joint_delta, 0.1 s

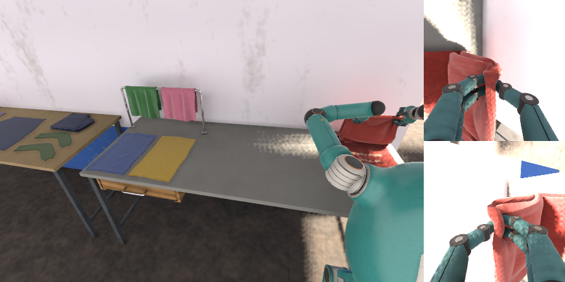R joints 120 67 -87 104 50 -62 -102, 690 -171 1055, 83 1 -56, -56 0 -83, 3, tips 0 -4 144, 12 16 145, -12 17 146. L joints 115 44 -74 93 -136 79 79, 690 35 1053, 82 1 -57, 57 0 82, 4, tips 0 5 145, 12 -16 146, -12 -16 146. Torso joints 414. Base. Camera -617 519 1683, 80 24 -55, 25 -97 -6

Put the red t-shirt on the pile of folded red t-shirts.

R497507499521507490506497t500513493i500489496m500489496 L495501502516508516511496t500485492i500513496m500512496
